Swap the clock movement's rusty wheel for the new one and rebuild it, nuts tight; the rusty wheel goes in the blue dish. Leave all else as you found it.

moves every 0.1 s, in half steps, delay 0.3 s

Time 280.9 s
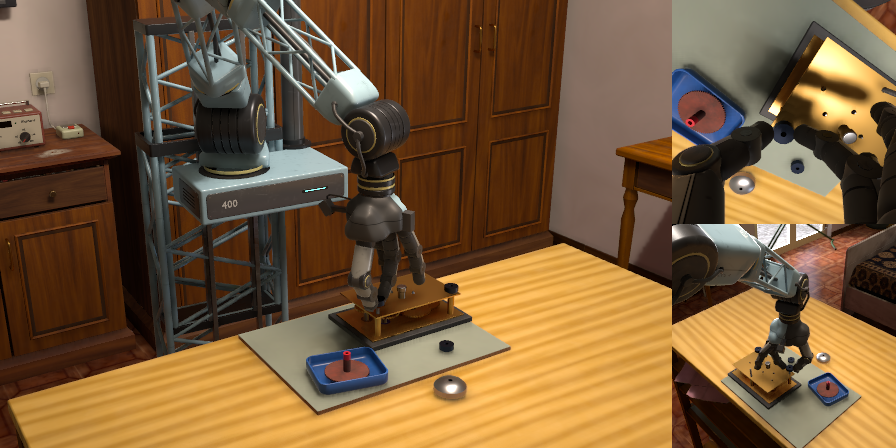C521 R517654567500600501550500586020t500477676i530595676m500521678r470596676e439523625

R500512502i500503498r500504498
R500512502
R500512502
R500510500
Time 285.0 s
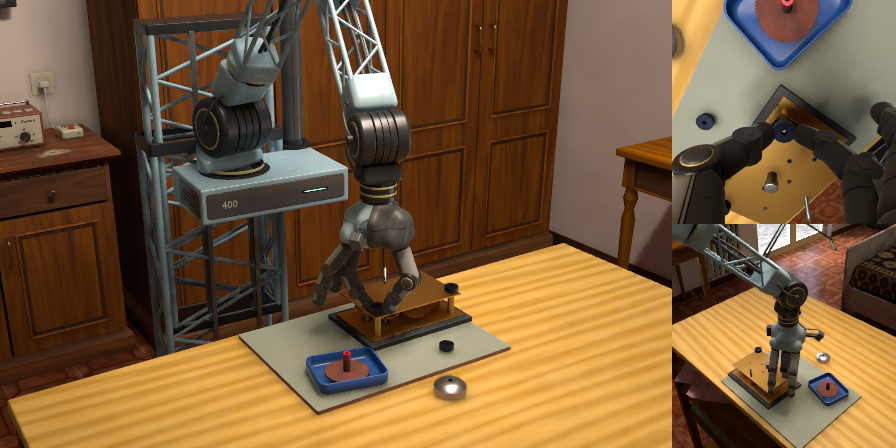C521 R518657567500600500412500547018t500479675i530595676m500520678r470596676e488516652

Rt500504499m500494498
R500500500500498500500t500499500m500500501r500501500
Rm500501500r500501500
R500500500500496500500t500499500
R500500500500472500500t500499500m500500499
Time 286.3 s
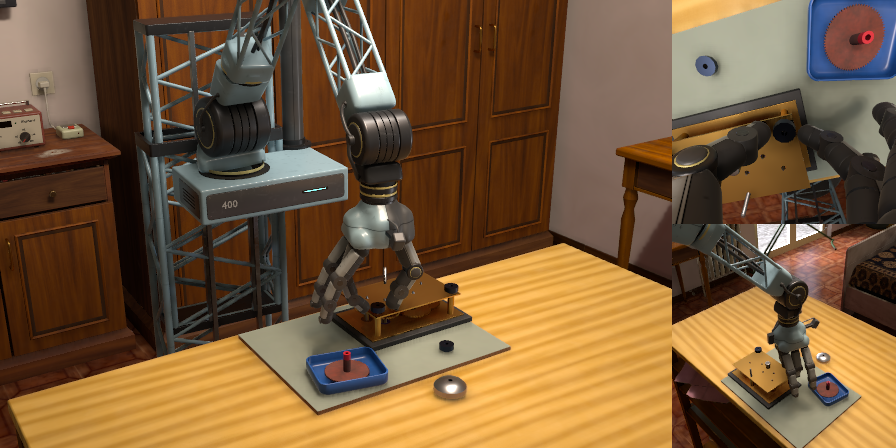C521 R518656567500600500406500467028t500474676i530597675m500525678r470598675e480515648

R498500500500400498500i500512491
R500498502500398498500i500507495r500508493
R500500500500398500500i500504497r500509492
R500500500500398500500r500508493
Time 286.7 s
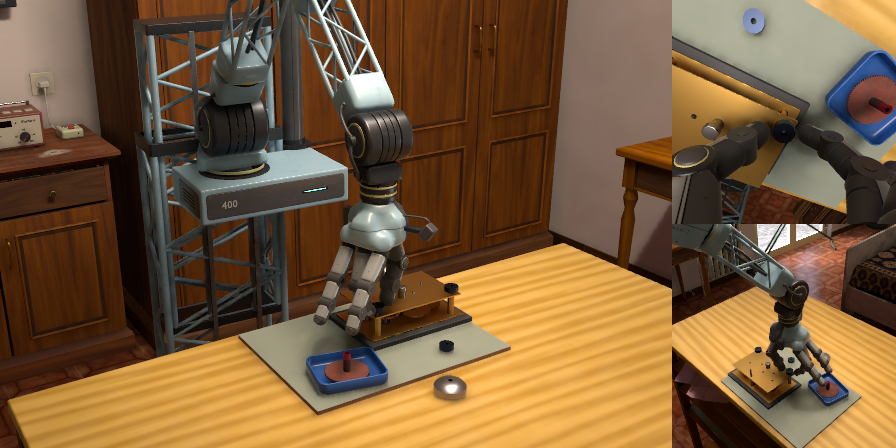C521 R518656567500600500458500409028t500473676i530621660m500525678r470617663e472515643

R502500500500400498500r500503497
R500498500500400498500
R498498500498400500500
R500500500498398500500
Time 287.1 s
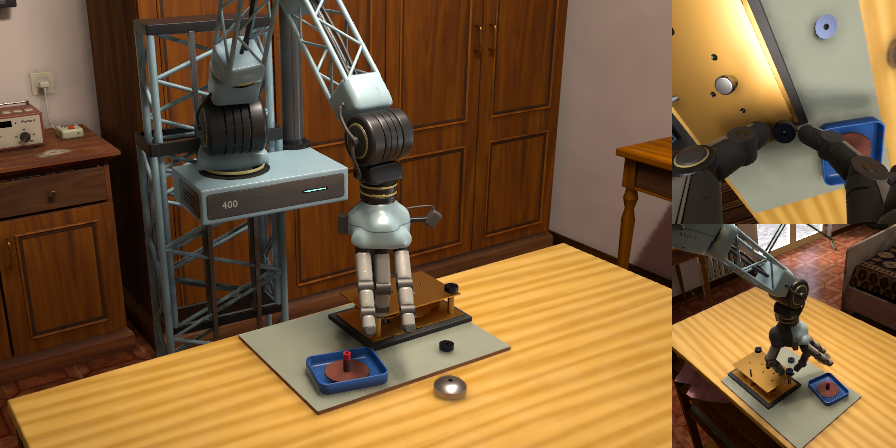C521 R518657567500600500519500402028t500473676i530625657m500525678r470624658e467515640

R500500500500398500500
R500500500500398498500e458510472
R500500500500398498500
R498500500500400500500
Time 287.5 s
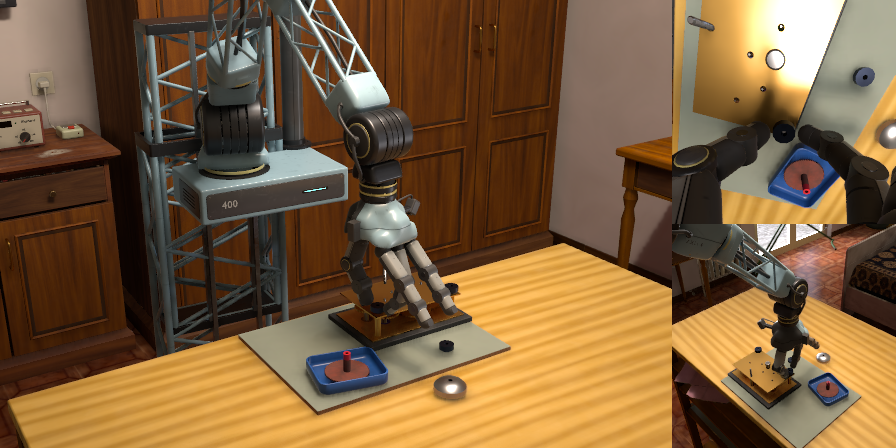C521 R518656567500600500578500438028t500473676i530625657m500525678r470625657e460516637

R500500500498400500500
R500500500498424500500
R498500500500462500500
R500500500500490500500
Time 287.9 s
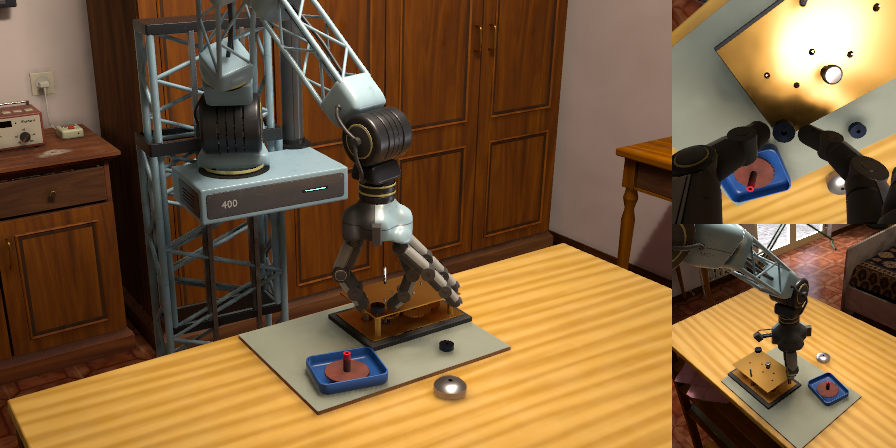C521 R518656567500600500600500504028t500473676i530625657m500525678r470625657e453518632

hold
hold
R498500500500504500500t500502500m500497500
Rt500505500m500494500
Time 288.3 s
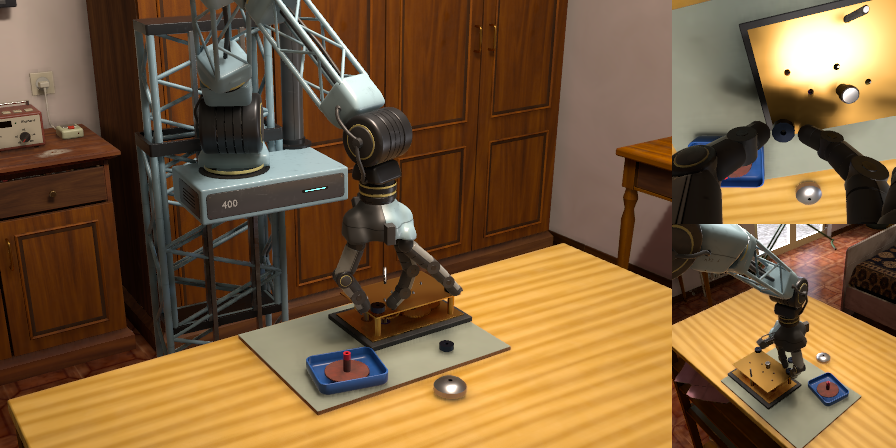C521 R518657567500600500595500530028t500473676i530625657m500525678r470625657e449519630

R500500500500504500500
Rt500505500m500494500
R500500500500504500500t500502500m500499500
R500500500500510500500t500503499i500499501m500494498r500499501
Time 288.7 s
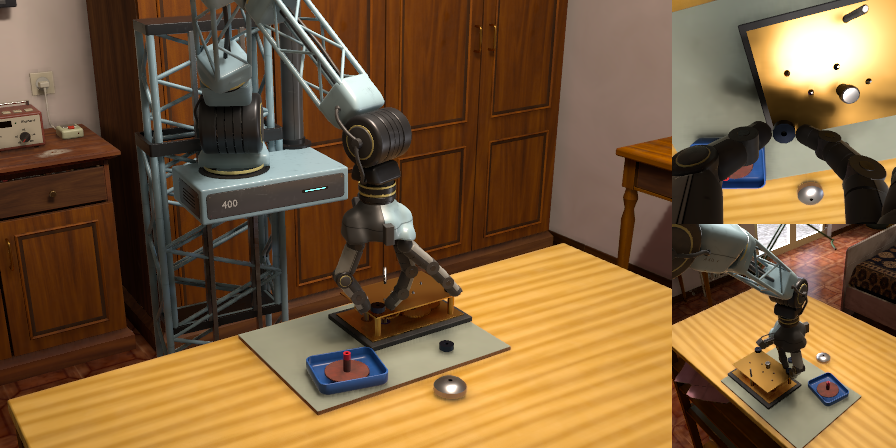C521 R518657567500600500596500528023t500476676i530625657m500522678r470625657e449519630

R500500500500542500500t500506498i500496504m500489496r500493506
R500500500502576500500t500509496i500492506m500485494
R500500500502598500500t500508497i500492507r500492506
R500500500502602500500t500509497i500492506r500492506e531492520
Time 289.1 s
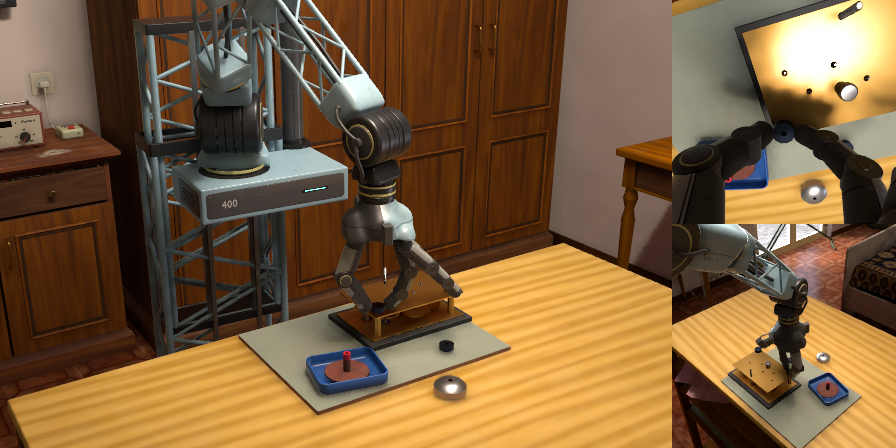C521 R518657567500600500599500516019t500478676i530624658m500520678r470623658e451519631

R500500500500602500500i500492506m500486495r500492506
R500500500500600500500i500492506r500492505
R500500500500600502500i500497502r500492505
R500500500502602500500r500492505
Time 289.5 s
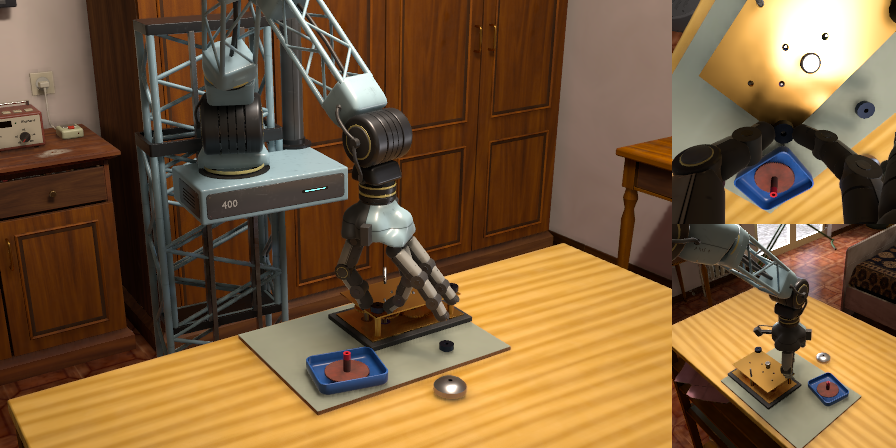C521 R518657567500600500586500450018t500478675i530611668m500519678r470613666e457517635

R500500500502602500500r500492505
R500500502500602500500i500499501r500492505
R500500502500600502500e531496518
R500500502500600502500
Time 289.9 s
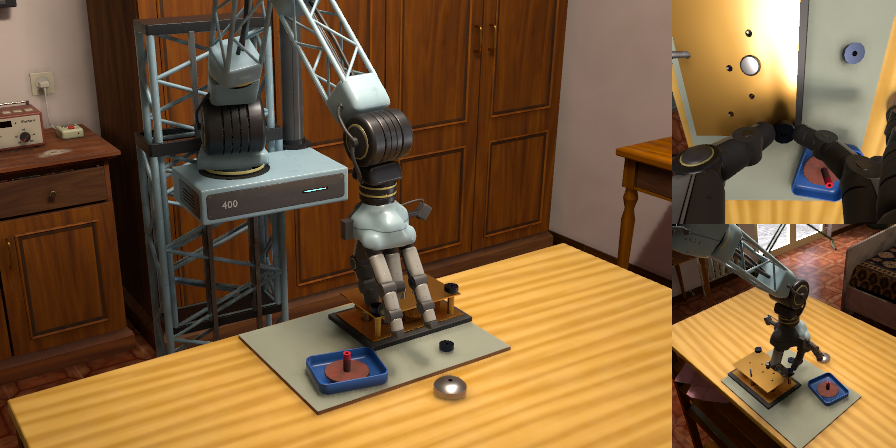C521 R518657567500600500541500409018t500478676i530608670m500519678r470605671e463516638

R500500502502600500500
R500500502500602500500i500501499r500499500
R500500502500602500500
R500500502500600500500i500500499r500499500
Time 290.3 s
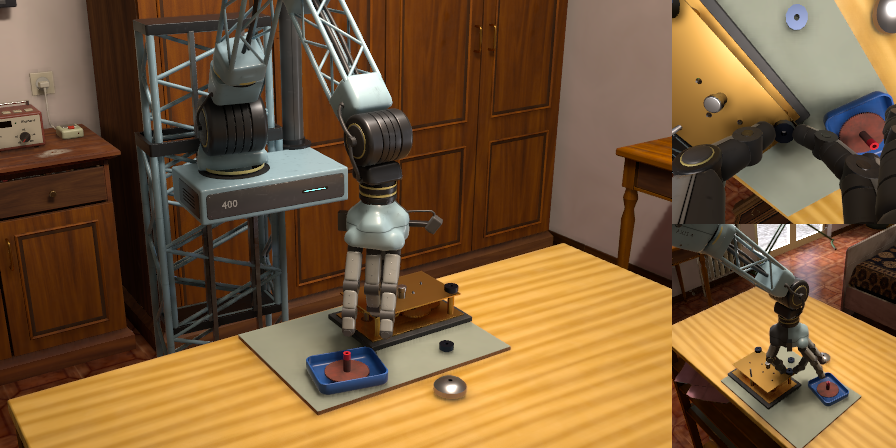C521 R518657567500600500472500404017t500479675i530607671m500519678r470598675e470515642

R500500502502600500500i500497502r500498501
R500500502502602502500i500495503r500497501
R502500502502602502500i500494503
R502500502500600502500i500498501e532504516
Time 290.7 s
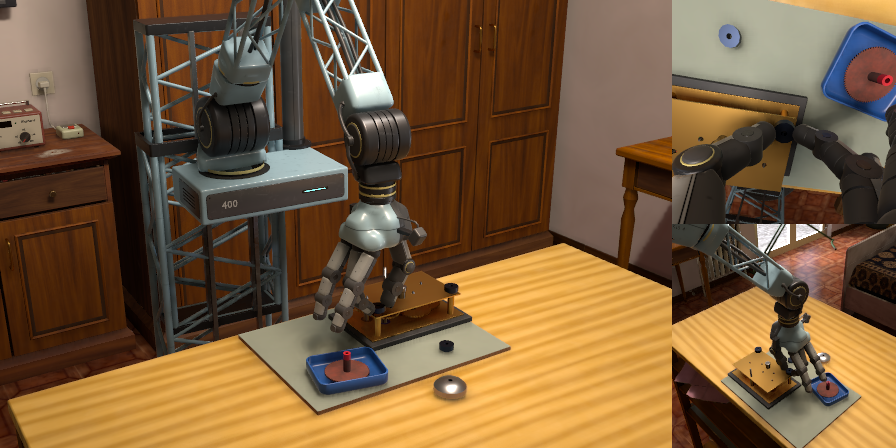C521 R518656567501600500412501452017t500479676i530606671m500519678r470597676e478514647

R502500502500600500500i500498501
R502500502500594500500i500497501
R502500502500562500500
hold
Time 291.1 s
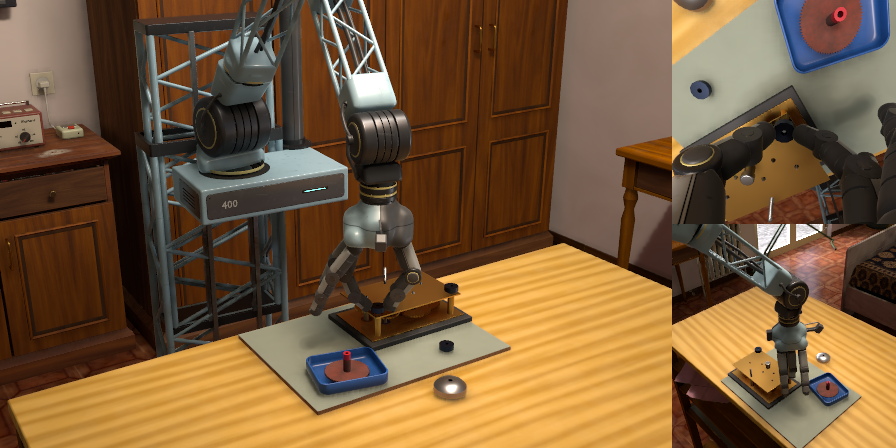C521 R518656567500600500401500512017t500479676i530602673m500519678r470594676e483515649

R502500500500504500500i500496501
hold
hold
R502500502500496500500t500504499i500501500m500492498
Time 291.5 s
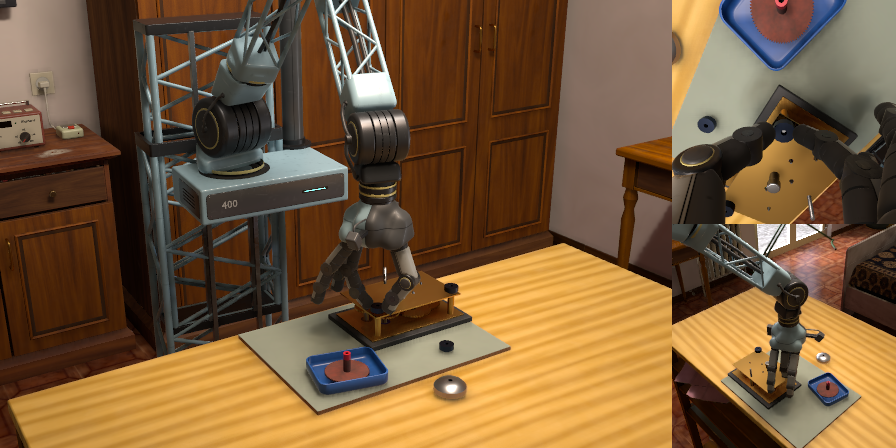C521 R518656567500600500412500548017t500479676i530598675m500519678r470594676e487516652

Rt500499500i500502499m500499500
R502500500500494500500m500501500
R502500500500488500500
R500500500500456500500t500499500i500501500m500500499
R498500500500422500500t500498500m500500499
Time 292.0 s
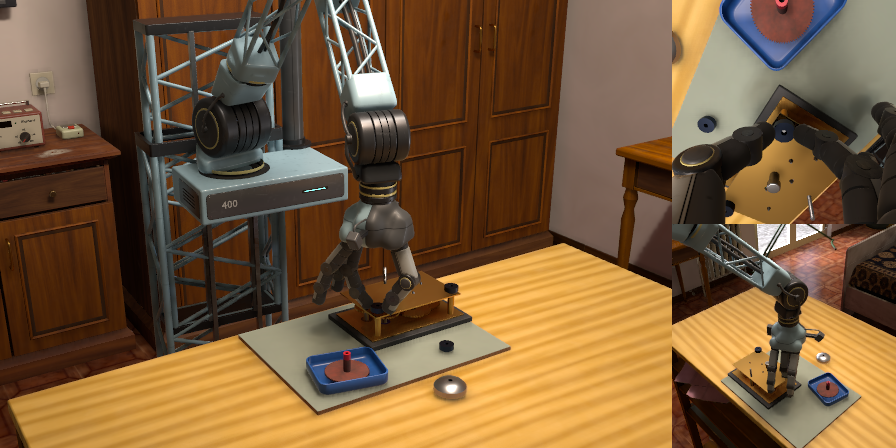C521 R518656567500600500412500547019t500478676i530596675m500520679r470594676e487516652

R498500500500402500500t500495500m500503500
R498498500500398500500m500503500
R500498500500398500500m500503500
R500500500500398498500t500499500i500513493m500501500r500515492
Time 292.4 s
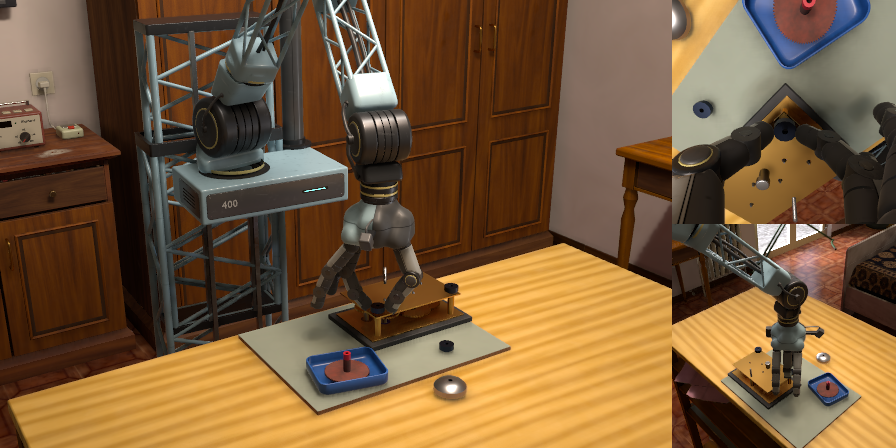C521 R518656567500600500401500512023t500476676i530597675m500522678r470594676e483515649

R500502500500398498500i500519489r500520489
R500500500500398500500i500519488r500522486
R500498500500398500500i500515489r500517488
R500500500500398500500i500510492r500511491
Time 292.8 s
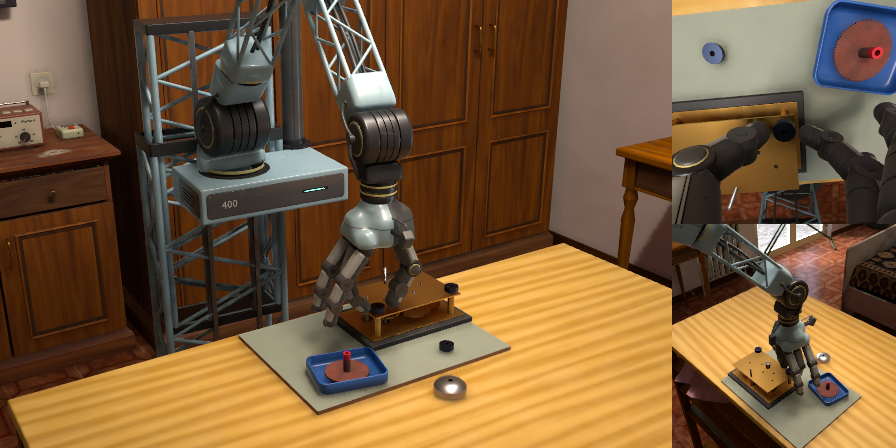C521 R518656567500600500412500452029t500473676i530600674m500525678r470597675e478515647

R498500502500400498500r500507495
R500500502500400498500i500503497e459502479
R500498500500400498500
R500500498500398500500i500501499r500501499
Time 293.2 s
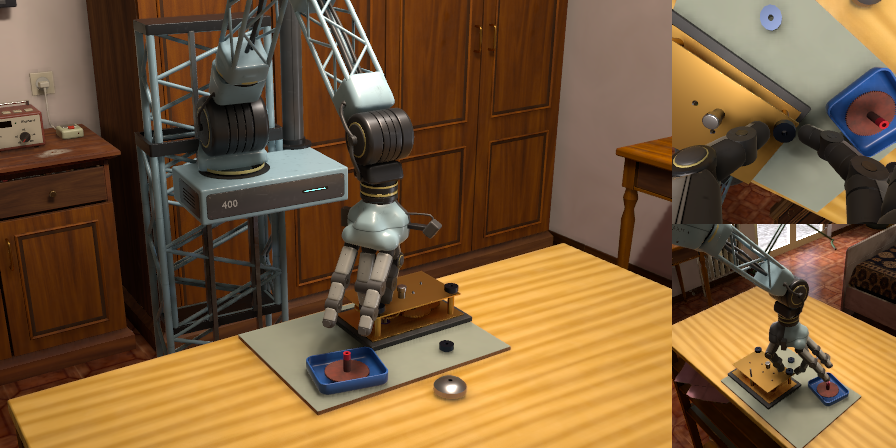C521 R518656567499600500465500406029t500473676i530621660m500525678r470621660e472515643

R500500500498398500500
R500500502498398498500
R498500500500400498500
R498500498500400500500
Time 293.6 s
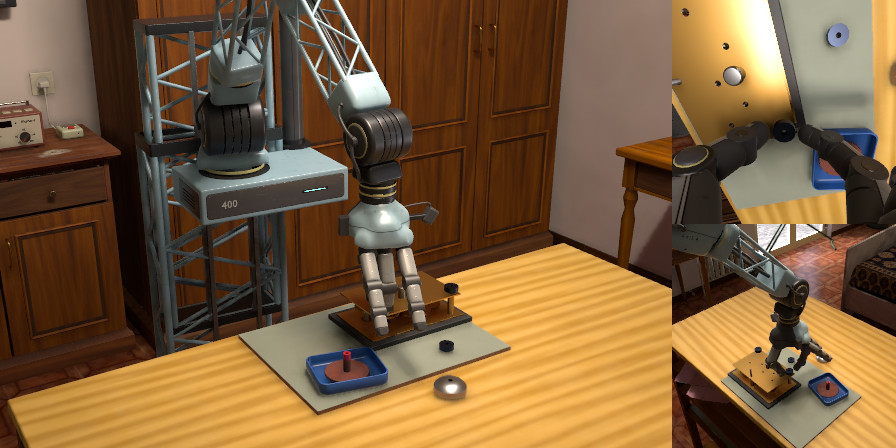C521 R518656567500600500534500406029t500473676i530624657m500525678r470624657e465515639

R500500500500400500500
R500500502500398500500
R498500500500398498500
R500500498498406498500e458514474
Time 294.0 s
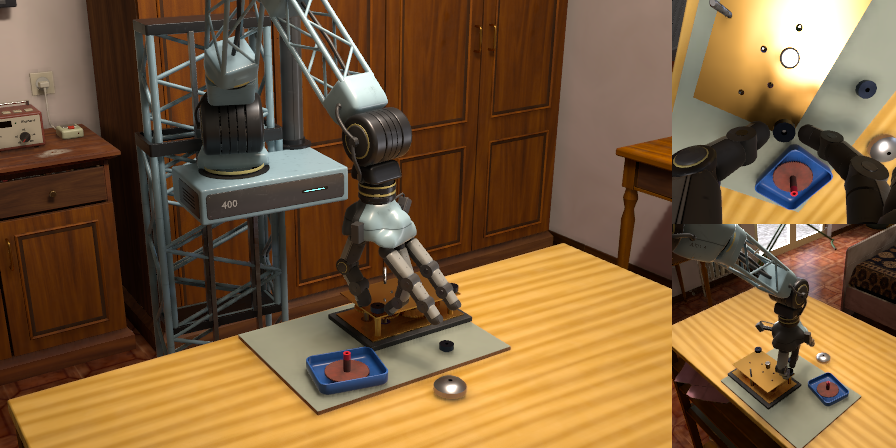C521 R518657567500600500587500451029t500473676i530624657m500525678r470625657e458516635

R500500500498438500500
hold
hold
hold
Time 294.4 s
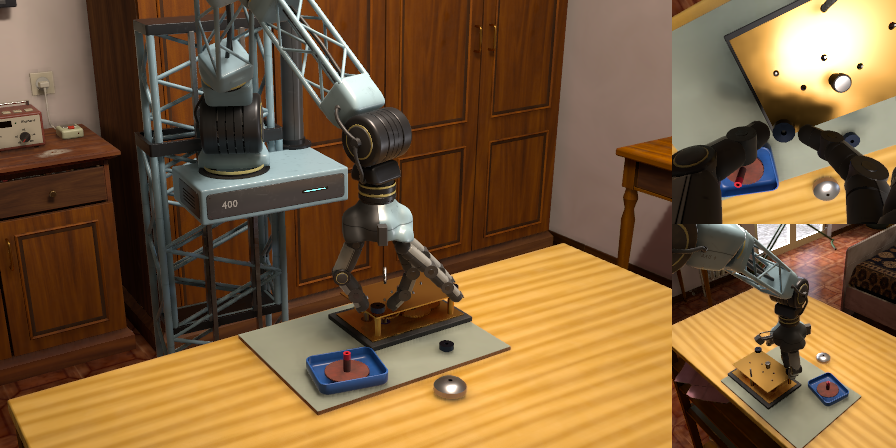C521 R518657567500600500597500525029t500473676i530624657m500525678r470625657e449519630

hold
Rt500503500m500496500
R500500500500502500500t500505500m500494500
R498502498500504500500m500494500
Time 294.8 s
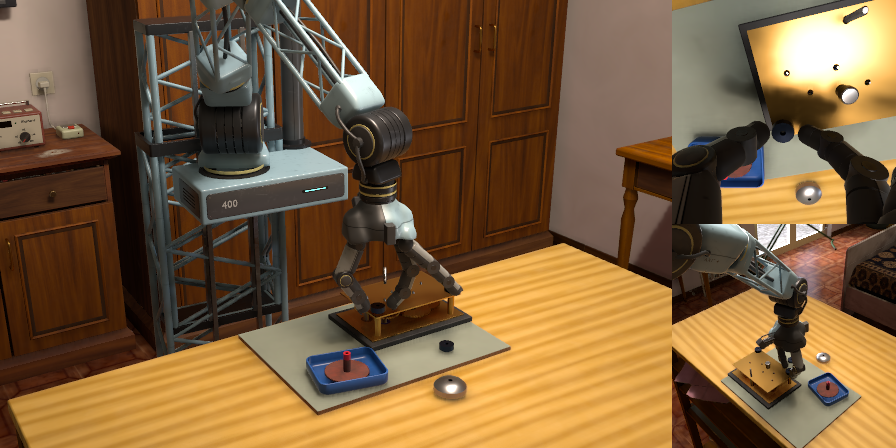C521 R518657567500600500596500529029t500473676i530624657m500525678r470625657e449519630

R498502498500504500500t500505500m500494500
R500500500500504500500t500505500m500499499
R500500500500510500500t500502499m500495498r500499501
R500500500502542500500t500504498i500496504m500490496r500495504
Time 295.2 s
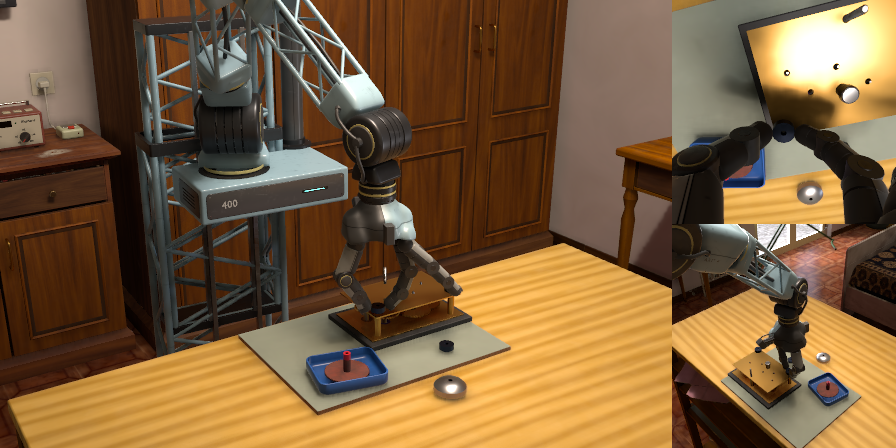C521 R518657567500600500596500528021t500476676i530624657m500521679r470625657e449519630

R500500500502576500500t500507497i500493506m500484495r500493506
R500500500502598500500i500493506m500485494r500493506
R500500502500602500500t500508497i500492506r500492506
R500500502500602500500i500492506m500486495r500492506
